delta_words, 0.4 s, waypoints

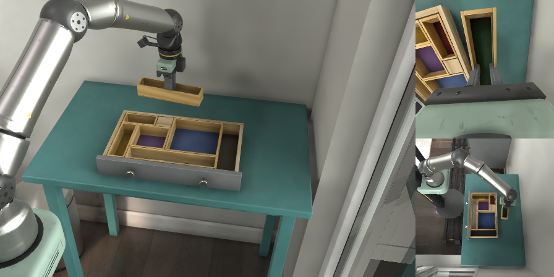R -87 778 1169, 0 100 0, 26 -1 97, 22. Camera 884, 2 64 77, 100 -4 0

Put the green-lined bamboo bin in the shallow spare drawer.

R right 36 up 6 near 40 cw 17 open 7
